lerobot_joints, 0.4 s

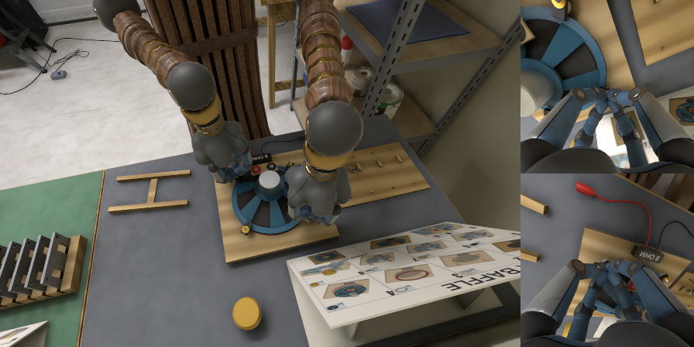R joints -14 -8 0 106 7 -94 -39, 471 -114 63, 3 13 -99, 59 80 12, 2, tips 0 -13 178, 14 -1 179, 5 9 176, -8 -1 176. L joints -10 22 -18 70 7 -91 -53, 655 16 63, 0 0 -100, -19 98 0, 2, tips 0 13 178, 12 0 178, -1 -9 176, -10 3 176. Torso joints 623. Base. Camera 860 -173 621, -53 18 -83, 39 92 -4
{"right_j1.pos": -14.0, "right_j2.pos": -8.3, "right_j3.pos": 0.4, "right_j4.pos": 105.7, "right_j5.pos": 6.8, "right_j6.pos": -93.9, "right_j7.pos": -39.2, "right_grip.pos": 1, "right_thumb_x.pos": 0.0, "right_thumb_y.pos": -12.6, "right_thumb_z.pos": 177.7, "right_index_x.pos": 14.0, "right_index_y.pos": -1.2, "right_index_z.pos": 178.9, "right_middle_x.pos": 4.7, "right_middle_y.pos": 9.1, "right_middle_z.pos": 175.8, "right_ring_x.pos": -8.3, "right_ring_y.pos": -1.4, "right_ring_z.pos": 176.2, "left_j1.pos": -9.6, "left_j2.pos": 22.2, "left_j3.pos": -17.8, "left_j4.pos": 69.7, "left_j5.pos": 6.5, "left_j6.pos": -91.0, "left_j7.pos": -53.0, "left_grip.pos": 1, "left_thumb_x.pos": 0.0, "left_thumb_y.pos": 13.3, "left_thumb_z.pos": 178.1, "left_index_x.pos": 12.1, "left_index_y.pos": -0.5, "left_index_z.pos": 178.1, "left_middle_x.pos": -0.5, "left_middle_y.pos": -8.6, "left_middle_z.pos": 176.2, "left_ring_x.pos": -10.3, "left_ring_y.pos": 3.4, "left_ring_z.pos": 176.2, "t1.pos": 623.0, "forward.pos": 0.0, "left.pos": 0.0, "turn_left.pos": 0.0}

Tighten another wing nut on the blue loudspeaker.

{"right_j1.pos": -10.5, "right_j2.pos": -8.2, "right_j3.pos": -2.7, "right_j4.pos": 105.4, "right_j5.pos": 6.4, "right_j6.pos": -93.9, "right_j7.pos": 1.0, "right_grip.pos": 0, "right_thumb_x.pos": 0.0, "right_thumb_y.pos": 0.3, "right_thumb_z.pos": 169.8, "right_index_x.pos": -8.3, "right_index_y.pos": 0.3, "right_index_z.pos": 164.7, "right_middle_x.pos": -1.0, "right_middle_y.pos": -6.9, "right_middle_z.pos": 165.8, "right_ring_x.pos": 9.7, "right_ring_y.pos": -0.4, "right_ring_z.pos": 164.3, "left_j1.pos": -5.0, "left_j2.pos": 23.0, "left_j3.pos": -24.9, "left_j4.pos": 69.5, "left_j5.pos": 9.2, "left_j6.pos": -90.6, "left_j7.pos": -91.5, "left_grip.pos": 0, "left_thumb_x.pos": 0.0, "left_thumb_y.pos": -1.0, "left_thumb_z.pos": 169.4, "left_index_x.pos": -9.9, "left_index_y.pos": 7.5, "left_index_z.pos": 163.1, "left_middle_x.pos": -1.8, "left_middle_y.pos": 3.2, "left_middle_z.pos": 168.6, "left_ring_x.pos": 5.9, "left_ring_y.pos": 0.3, "left_ring_z.pos": 166.0, "t1.pos": 622.8, "forward.pos": 0.1, "left.pos": 0.1, "turn_left.pos": 0.0}
